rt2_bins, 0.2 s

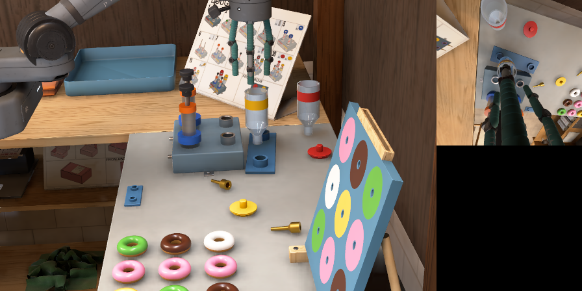R 657 184 198, -2 0 -100, 82 -57 -1, 73. Camera 553 -1496 764, 1 91 -41, 100 -3 -4

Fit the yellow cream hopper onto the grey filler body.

0 135 132 119 128 128 128 110
